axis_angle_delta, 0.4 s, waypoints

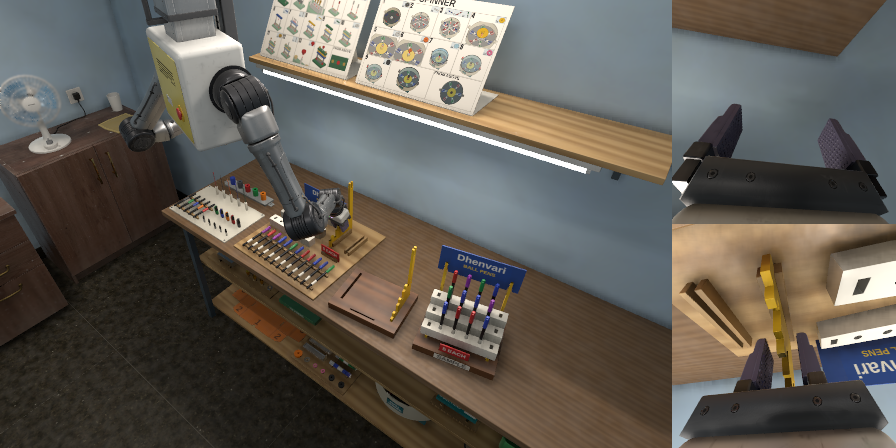R 391 -151 82, 33 9 -94, -28 96 0, 32. L 271 409 305, 69 19 -70, -27 96 0, 94. Base. Camera -344 -1259 1171, 42 65 -63, 84 -55 -1

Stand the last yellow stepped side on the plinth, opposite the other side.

right position: 0.3 0.1 -0.9; gripper: 0.0
left position: 0.0 0.0 0.0
base: 0.0 0.0 0.0
